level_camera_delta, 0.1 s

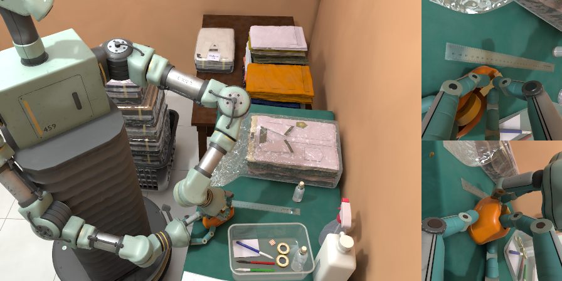R -12 1069 612, 82 16 55, 55 -49 -68, 39, tips 0 -30 146, 17 10 143, -28 17 147. L 51 1055 652, 46 83 31, 69 -56 47, 7, tips 0 10 145, 12 -5 146, -11 -5 146. Camera 1101, 0 74 67, 100 0 0

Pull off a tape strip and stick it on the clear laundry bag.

R500501500499500501485t499516494i501499502m517479490 L499499500500500500493t500495497i490504495m510504495
